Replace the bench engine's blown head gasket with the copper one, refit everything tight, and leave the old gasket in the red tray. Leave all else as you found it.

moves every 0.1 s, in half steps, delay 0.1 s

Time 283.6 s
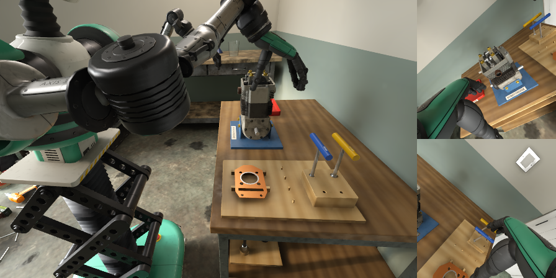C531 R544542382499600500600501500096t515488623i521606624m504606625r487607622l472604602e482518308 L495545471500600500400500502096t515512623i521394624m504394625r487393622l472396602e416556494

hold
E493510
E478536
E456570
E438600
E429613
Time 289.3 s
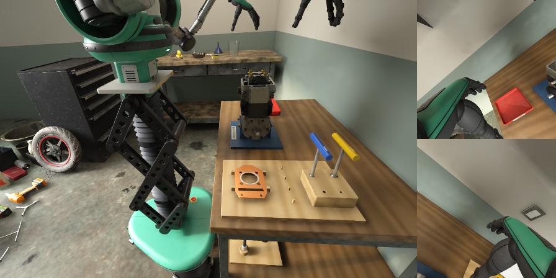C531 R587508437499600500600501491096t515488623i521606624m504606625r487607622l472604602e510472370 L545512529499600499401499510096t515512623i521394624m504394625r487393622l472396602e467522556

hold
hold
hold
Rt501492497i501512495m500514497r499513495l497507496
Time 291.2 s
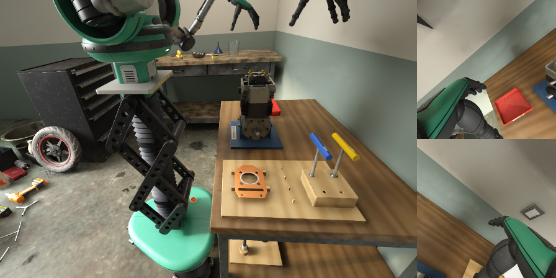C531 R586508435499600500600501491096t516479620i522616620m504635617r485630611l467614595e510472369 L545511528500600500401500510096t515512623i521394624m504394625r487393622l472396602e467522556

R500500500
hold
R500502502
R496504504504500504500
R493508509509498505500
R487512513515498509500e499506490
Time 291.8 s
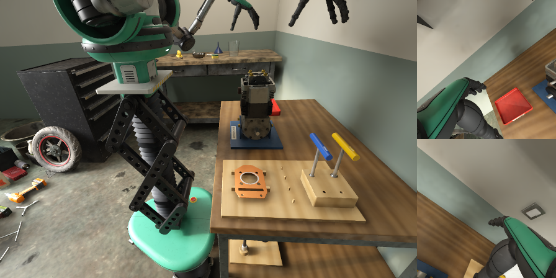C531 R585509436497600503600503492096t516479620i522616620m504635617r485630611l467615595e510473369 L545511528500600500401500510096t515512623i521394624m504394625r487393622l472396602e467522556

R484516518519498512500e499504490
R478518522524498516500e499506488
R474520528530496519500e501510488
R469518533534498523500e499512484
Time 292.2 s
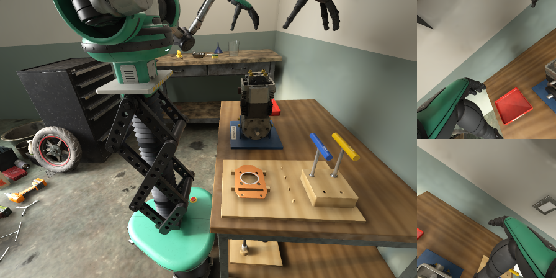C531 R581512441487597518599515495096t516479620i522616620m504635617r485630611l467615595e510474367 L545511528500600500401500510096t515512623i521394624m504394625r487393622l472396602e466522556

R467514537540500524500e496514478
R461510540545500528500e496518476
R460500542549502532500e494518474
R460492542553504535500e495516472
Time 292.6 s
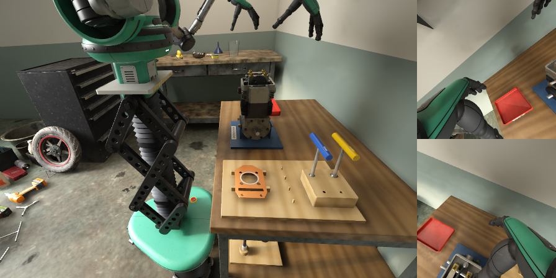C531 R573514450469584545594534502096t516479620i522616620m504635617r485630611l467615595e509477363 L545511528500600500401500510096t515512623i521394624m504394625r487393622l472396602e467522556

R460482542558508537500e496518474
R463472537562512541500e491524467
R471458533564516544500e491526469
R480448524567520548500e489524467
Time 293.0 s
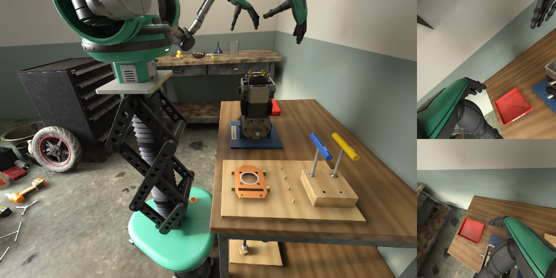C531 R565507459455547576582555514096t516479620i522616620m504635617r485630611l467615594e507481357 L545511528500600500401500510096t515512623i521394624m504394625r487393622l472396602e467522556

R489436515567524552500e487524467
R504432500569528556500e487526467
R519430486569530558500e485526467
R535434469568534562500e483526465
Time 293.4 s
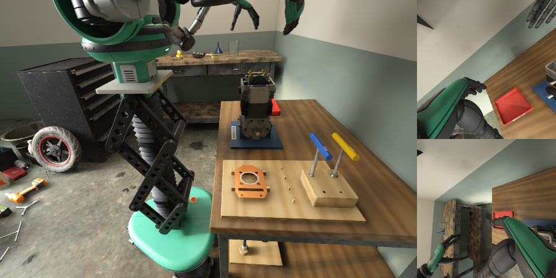C531 R566491461464491593561573531096t516479620i522616620m504635617r485630611l467615594e505486350 L545511528500600500401500510096t515512623i521394624m504394625r487393622l472396602e466522556

R548440454566536564500e481530466
R561450438566540568500e479526464
R571466423565542572500e477524464
R578488409561542577500e475524464
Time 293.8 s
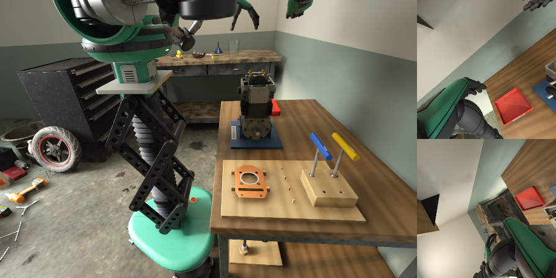C531 R577480452499447585540577549096t516479620i522616620m504635617r485630611l467615594e502490345 L545511528500600500401500510096t515512623i521394624m504394625r487393622l472396602e467522556

R579508398559542579500e473526466
R577530391558542581500e471524466
R568556389554542582500e469526467
R558578390552540584500e469526469
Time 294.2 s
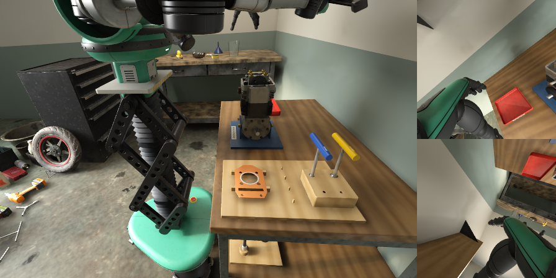C531 R595482430554434552516568571096t516479620i522616620m504635617r485630611l467615594e496494338 L545511528500600500401500510096t515512623i521394624m504394625r487393622l472396602e467521556

R543594396550536584500e471518470
R527604401548534584500
R510618411544530584500
R493622420542528583500
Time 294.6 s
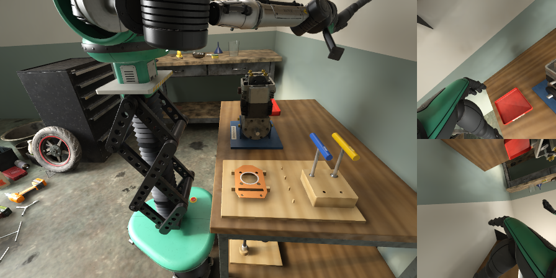C531 R604503408593467516501546589096t516479620i522616620m504635617r485630611l467615594e490498332 L545511528500600500401500510096t515512623i521394624m504394625r487393622l472396602e467522556

R478620432539526581500e470512477
R463620441537524579500e470518479
R455616442531522578500e470516481
R456612430523524574500e474512484
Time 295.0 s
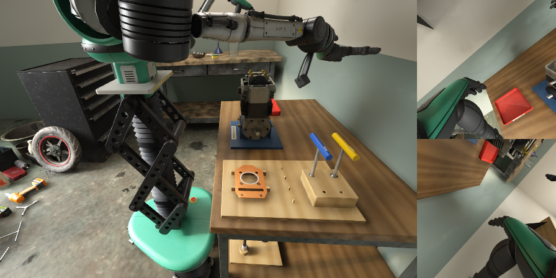C531 R599530394598521497498521598096t516479620i522616620m504635617r485630611l467615594e484501327 L545511528500600500401500510096t515512623i521394624m504394625r487393622l472396602e467522556

R458602417512522569500e479510488
R460588415506518562500e483510491
R459572425505512556500e485510493
R456556436506508550500e490508495
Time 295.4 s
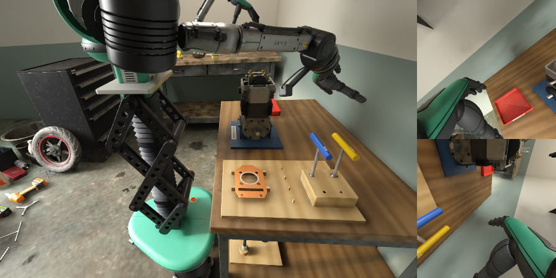C531 R590551378577562489504513599096t516479620i522616620m504635617r485630611l467615594e479503324 L545511528500600500401500510096t515512623i521394624m504394625r487393622l472396602e467522556

R455546448506506544500e490508495
R456534458507504537500e494506497
R459526468509502533500e492506497
R463518473508502527500
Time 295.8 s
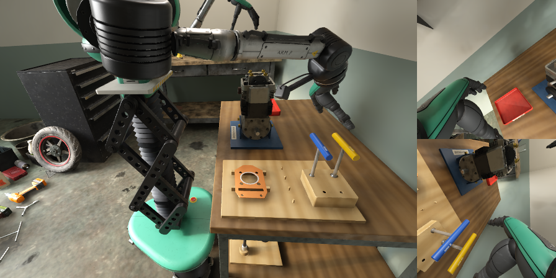C531 R580561368556582490504509599096t516479620i522616620m504635617r485630611l467615594e477505323 L545511528500600500401500510096t515512623i521394624m504394625r487393622l472396602e467522556

R468516481506500522500
R477508486505500516500
R485506491505500512500
R491502495
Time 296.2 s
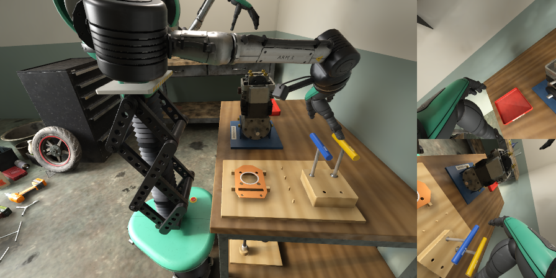C531 R574564364543590495503505600096t516479620i522616620m504635617r485630611l467615594e476505322 L545511528500600500401500510096t515512623i521394624m504394625r487393622l472396602e467522556

hold
hold
hold
R500516502 L509508483495510494500t500497501i500503501m500504500r500504500l500503502
R500532502 L521518462493522487500t500491501i500509501m500509500r500510500l500507504
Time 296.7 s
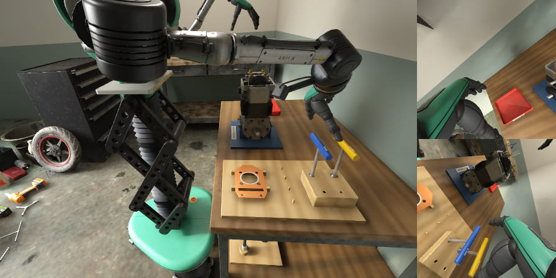C531 R573564364542590495503504600096t516479620i522616620m504635617r485630611l467615594e476506323 L545511528500600500401500510096t515512623i521394624m504394625r487393622l472396602e467522556

R500540500 L531530443488534481500t500488501i500511501m500512500r500512500l500509504
R502534498498500500500 L538534434486542477500t500488500i500512500m500512500r500512500l501509504
R500522500 L542536430484544475500t500489500i500511500m500512500r500512500l501508503
L542536428484544473500t500488500i500511500m500512500r500512500l500509502
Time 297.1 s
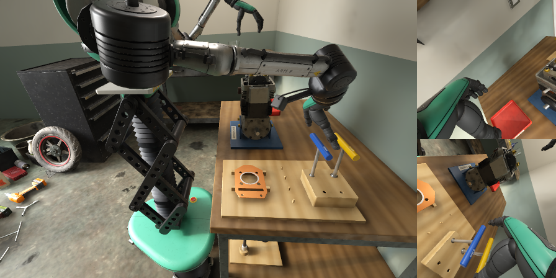C531 R574571364542591494503505600096t516479620i522616620m504635617r485630611l467615594e476508324 L552517516512599490407515534074t515498624i521409626m504408625r488408622l472406607e467531550

L542538428484544473500t500487500i500511500m500512500r500512500l500512501
L542538428482546474500t500488500i500511500m500512500r500512500l500513500
L542538430482546474500t500490500i500512500m500512500r500512500l500512500
L544538430484544473500t500491500i500512500m500512500r500512500l500512500
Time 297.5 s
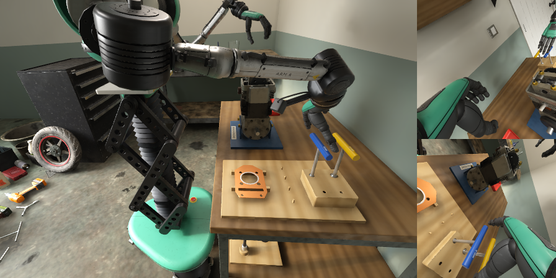C531 R573572364542591494503505600096t516479620i522616620m504635617r485630611l467615594e476508324 L560524501523593473426535557044t515483625i521423626m504424625r488424622l473422609e469539541

L544540428484544475500t500491500i500512500m500512500r500511500l500511500
L544540428484544475500t500490500i500506500m500505500r500505500l500505500
L540544430486538477500t500500499r500504500l500504500
L534548435488530481500t501489497i500508498m500504499l500502500
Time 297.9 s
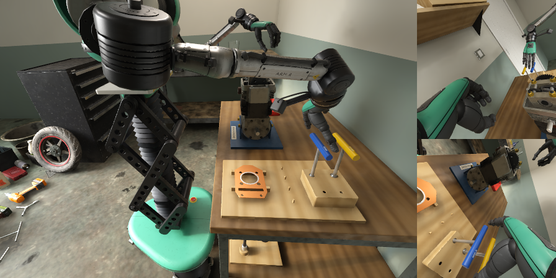C531 R573572364542591494503505600096t516479620i522616620m504635617r485630611l467615594e476508324 L568530488527586457449551570022t515473625i521436626m504436625r488435622l472433609e474543535

L527552441493520489500t500498500i500502500m500502500
L520554450495510494500t500495499i500503499m500502499
L514556457t501485495i500508497m500505498
L511556461t500501500i500499500m499500500
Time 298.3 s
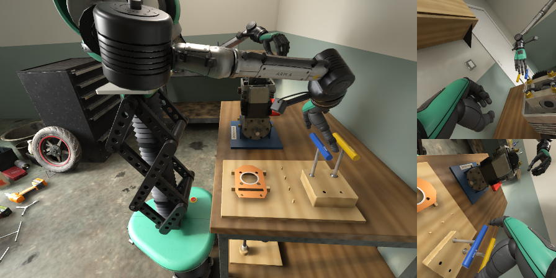C531 R574572364542591494503505600096t516479620i522616620m504635617r485630611l467615594e476508324 L575542474527580447466559573012t515467623i521440625m504438625r488437622l472435609e479547525

L509548465t500496499i500502500m500501500
L507540471t499509503i500494502m500497501
L505524484
L501510494
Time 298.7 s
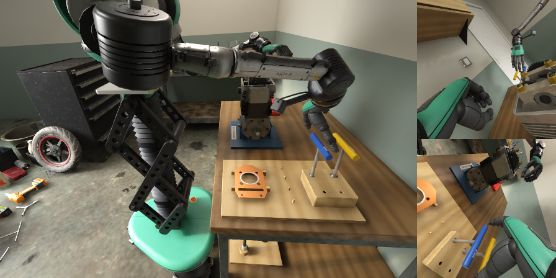C531 R573572364542591494503505600096t516479620i522616620m504635617r485630611l467615594e476508324 L576551468527580447466560573011t515465623i521440625m504439625r488437622l472435609e478549521

Lt500502501
hold
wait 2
R511496507504498500500
R517494513508496499500
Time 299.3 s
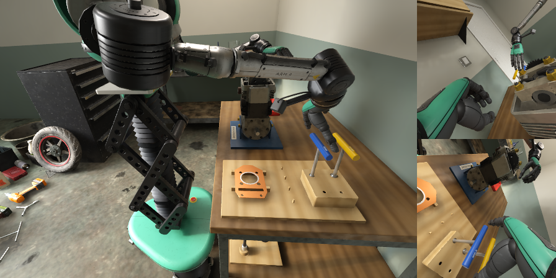C531 R574572364542591494503505600096t516479620i522616620m504635617r485630611l467615594e476508324 L577551467528580447466560573016t515469624i521438625m504438625r488437622l472435609e478549521

R515496511
hold
hold
hold
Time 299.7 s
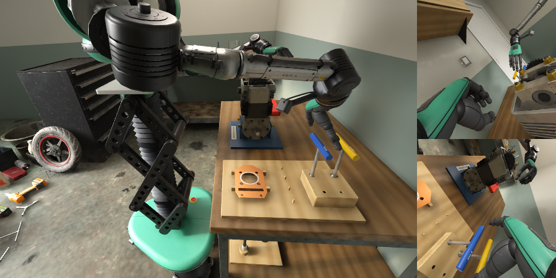C531 R576571366542591498501502600096t516479620i522616620m504635617r485630611l467615594e479509326 L577551467527580447466560573016t515469624i521438625m504438625r488437622l472435609e478549521

R494514499500500498500
R492532499
R492542499
R498538500
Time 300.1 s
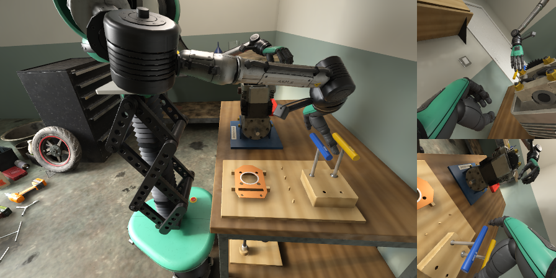C531 R575576366543590498501502600096t516479620i522616620m504635617r485630611l467615594e478511326 L577551467528580447466560573016t515469624i521438625m504438625r488437622l472435609e478549521

R504532500
R508526501
hold
hold
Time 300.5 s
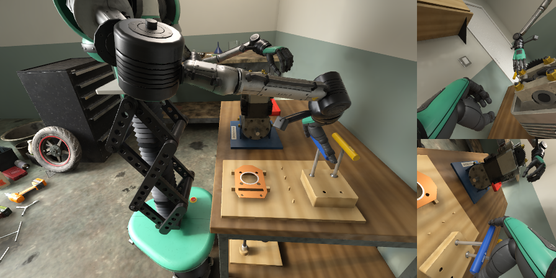C531 R576581366543590498501502600096t516479620i522616620m504635617r485630611l467615594e479514328 L577551467528580447466560573016t515469624i521438625m504438625r488437622l472435609e478549521

hold
Rt499505502m500492504
R500500500t499516505m500482509
Rt499521504m500480508
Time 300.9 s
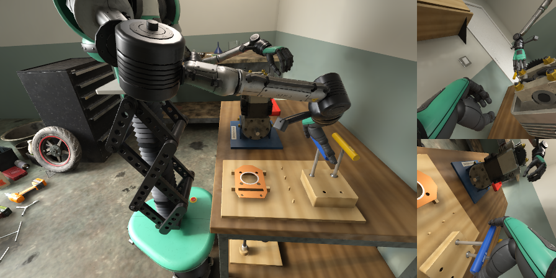C531 R576581366543590498501502600096t515485622i522616620m504626622r485630611l467615594e479514328 L577551467528580447466560573016t515469624i521438625m504438625r488437622l472435609e478549521

Rt499515502m500485505
Rt500509501m500483505
Rt503507501m500479506
Rt504507501
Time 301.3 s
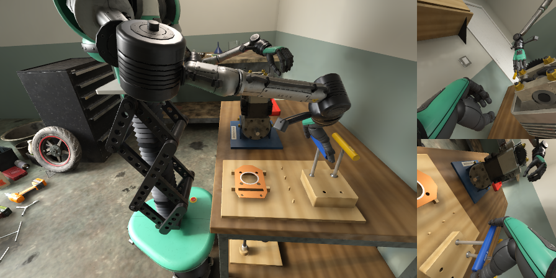C531 R576582366543590498501501600096t518490622i522616620m503620624r485630611l467615594e479514328 L577551467527580447466560573016t515469624i521438625m504438625r488437622l472435609e478549521

Rt505508501m502483504
Rt503509502m503486504
Rm503487503
hold
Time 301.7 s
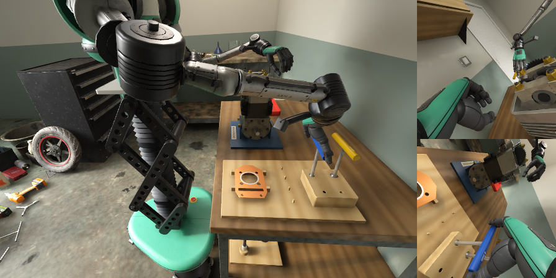C531 R576581366543590499501501600096t524488621i522616620m503617625r485630611l467615594e479514328 L577551468528580447466560573016t515469624i521438625m504438625r488437622l472435609e478549521

hold
R502500500
R506498501498500504500
R506494501
R504488500
R500476500
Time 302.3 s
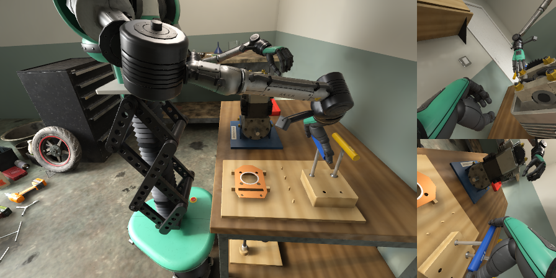C531 R577581366541591498501501600096t524488621i522616620m504617625r485630611l467615594e481514329 L577551467527580447466560573016t515469624i521438625m504438625r488437622l472435609e478549521

R500464500
R500452500
R500440500500500500500
R498434500e499470486
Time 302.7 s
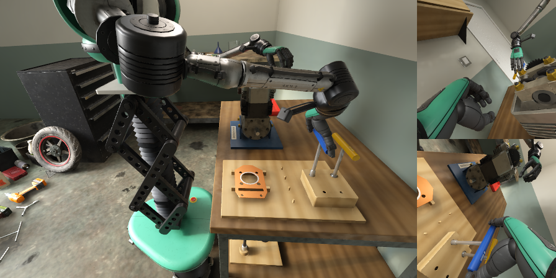C531 R577574366542591498501502600096t525488621i522616620m504617625r485630611l467615594e480511327 L577551467528580447466560573016t515469624i521438625m504438625r488437622l472435609e478549521

R498430502
R496428524500506500500
R496424545500510500500
R494414563500514500500
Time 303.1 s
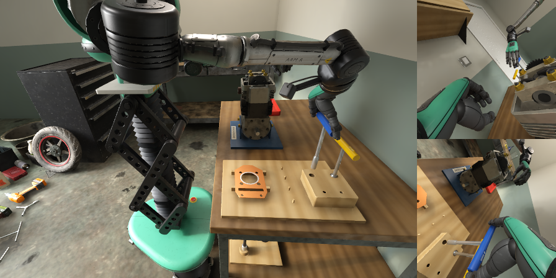C531 R577560369542591497504502600096t524488621i522616620m504617625r485630611l467615594e479505324 L577551467527580447466559573016t515469624i521438625m504438625r488437622l472435609e478549521

R494406569500516500500
R491404573500518500500e510462497
R487406575502518500500e516462503
R473416577502522500500e508464499
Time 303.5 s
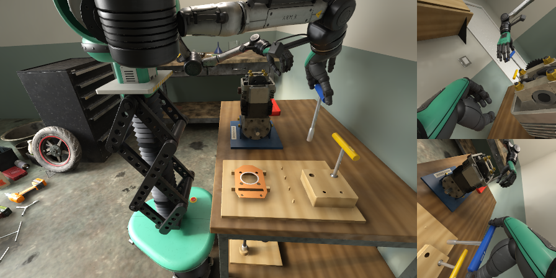C531 R575542382541591492514502599096t524488621i522616620m504617625r485630611l467615594e481498324 L577551467527580447466560573016t515469624i521438625m504438625r488437622l472435609e478549521

R457426582502526500500
R443438583502532500500
R435444586502534500500
R431448586502534502500
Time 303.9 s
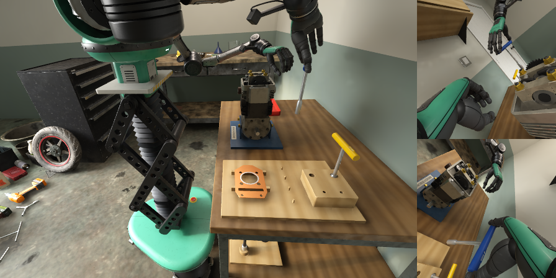C531 R568530396539591486530502595096t524488621i522616620m504617625r485630611l467615594e481494324 L577551467527580447466560573016t515469624i521438625m504438625r488437622l472435609e478549521

R431450587500534502500
R431450586500536502500
R434452588502536500500e557468553
R438460594502542500500e569460572
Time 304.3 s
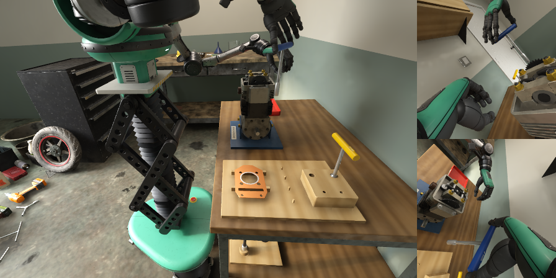C531 R552518415533591476554502584096t524488621i522616620m504617625r485630611l467615594e491487331 L577551467527580447466559573016t515469624i521438625m504438625r488437622l472435609e478549521

R443474598502546502500
R453488599502550502500
R464504590500548502500
R477516560500534500500
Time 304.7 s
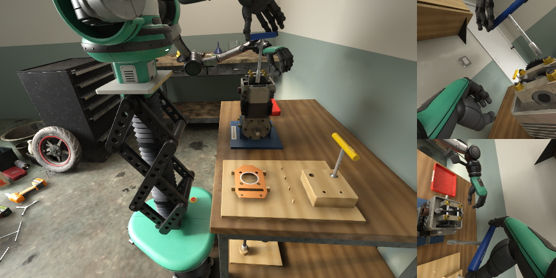C531 R541514433524592468578502563096t524488621i522616620m504617625r485630611l467615594e505481352 L577551467528580447466559573016t515469624i521438625m504438625r488437622l472435609e478549521

R489524529500516500500
R496520504
hold
R500500498500500500500
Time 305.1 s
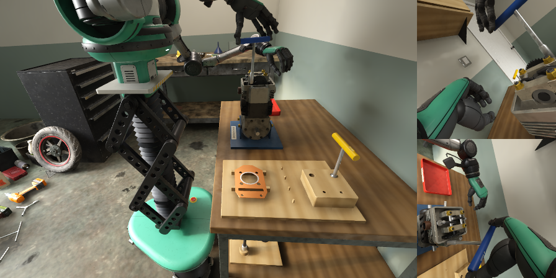C531 R539518439520591464584503554096t525488621i522616620m504617625r485630611l467615594e508482357 L577551468527580447466560573016t515469624i521438625m504438625r488437622l472435609e478549521

hold
hold
R498500500500500498500
R498504496498500496500
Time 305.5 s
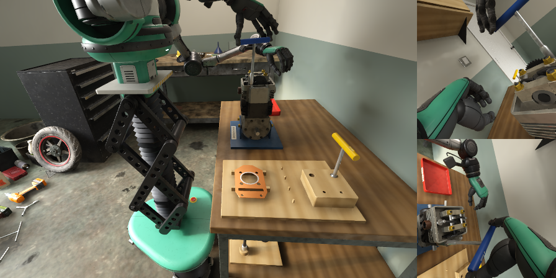C531 R539519439520591464584503554096t524488621i522616620m504617625r485630611l467615594e508482357 L577551468527580447466560573016t515469624i521438625m504438625r488437622l472435609e478549521

R497506494498500496500
R500506498
R500506500
hold
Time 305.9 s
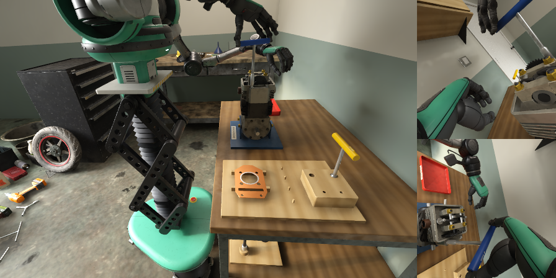C531 R539520438521591463584502554096t524488621i522616620m504617625r485630611l467615594e508483357 L577551467528580447466560573016t515469624i521438625m504438625r488437622l472435609e478549521

R498504500
hold
hold
hold
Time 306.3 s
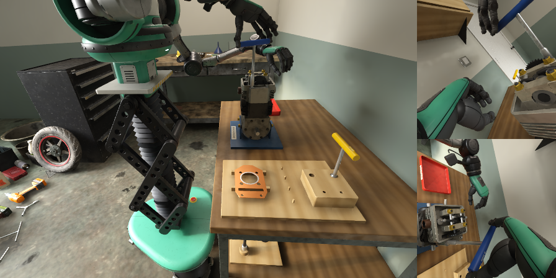C531 R538520438522591463584501554096t524488621i522616620m504617625r485630611l467615594e508483357 L576551468528580447466560573016t515469624i521438625m504438625r488437622l472435609e478549521

R500496498
R500490498
R502492498
R500496498
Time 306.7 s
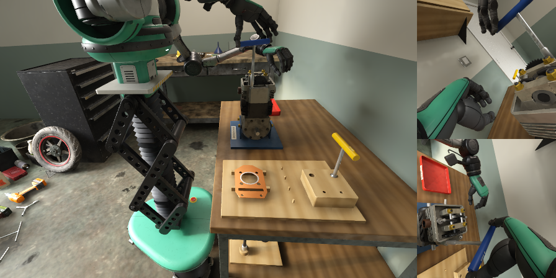C531 R538520438521591463584502554096t524488621i522616620m504617625r485630611l467615594e508482357 L577551467527580447466560573016t515469624i521438625m504438625r488437622l472435609e478549521

R500502500
R498504500
R500504500
R500504500
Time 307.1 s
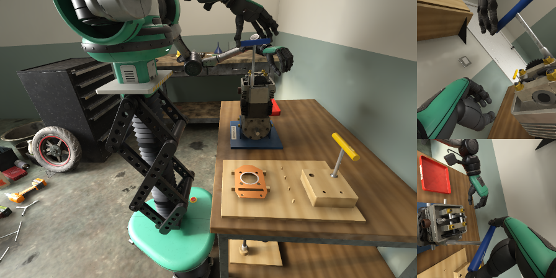C531 R539520438521591463584502554096t524488621i522616620m504617625r485630611l467615594e507483357 L577551467528580447466560573016t515469624i521438625m504438625r488437622l472435609e478549521

R500502500
hold
hold
R498502500
R498504500500498500500
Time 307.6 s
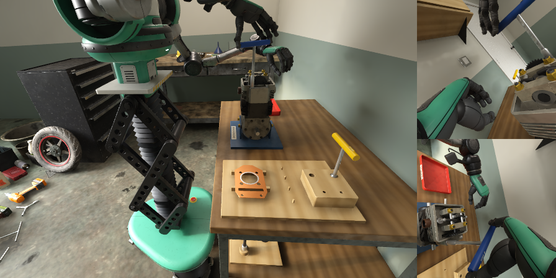C531 R539520438521591463584502554096t524488621i522616620m505617625r485630611l467615594e507483357 L577551467528580447466560573016t515469624i521438625m504438625r488437622l472435609e478549521

R498504498500480500500
R498500498500460500500e482504457
R495498494500448500500
R495498494500446500500
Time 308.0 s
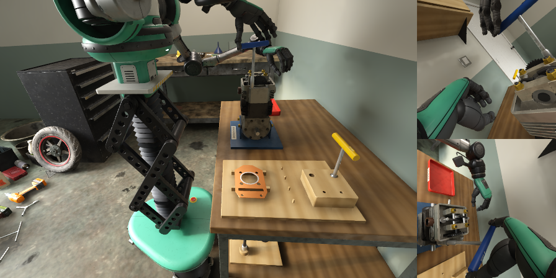C531 R539521438528590468574502568096t524488621i522616620m504617625r485630611l467615594e505484350 L577552468528580447466560573016t515469624i521438625m504438625r488437622l472435609e478550521

R495498494500446500500
R496500496500446500500e470510455
R496500496500446500500
R495500494500446502500
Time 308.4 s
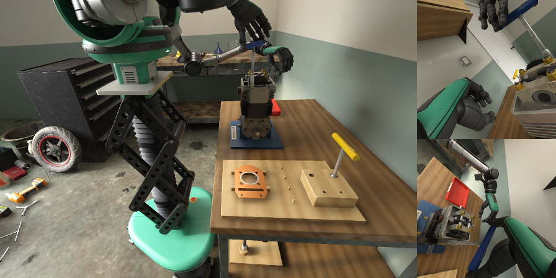C531 R538521438537590478548501588096t525488621i522616620m504617625r485630611l467615594e500486342 L577551468527580447466559573016t515469624i521438625m504438625r488437622l472435609e478549521

R497500492500446502500
R499500494498446502500
R499500494498448500500
R499500494498448500500
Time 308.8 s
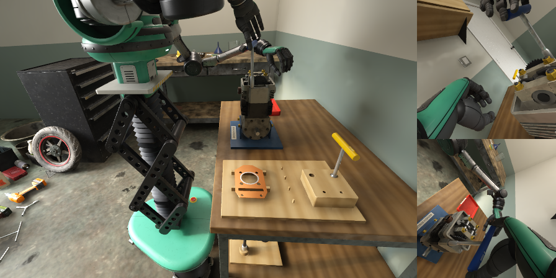C531 R538521438542590496508501600096t525488621i522616620m504617625r485630611l467615594e494489335 L577551467527580447466560573016t515469624i521438625m504438625r488437622l472435609e478549521

R497502494498446500500
R499502494498448502500
R500500496498466500500
hold
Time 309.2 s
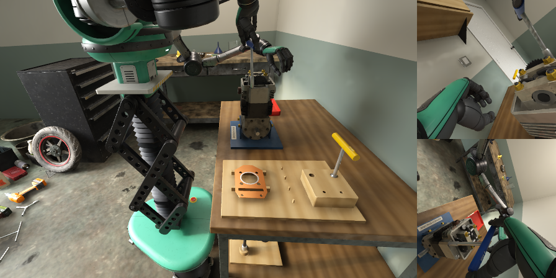C531 R538521437541590511473501596096t524488621i522616620m503617625r485630611l467615594e494492334 L576551467528580447466560573016t515469624i521438625m504438625r488437622l472435609e478549521

R500500500498498500500
hold
hold
Rt510494498i502509495m500516493
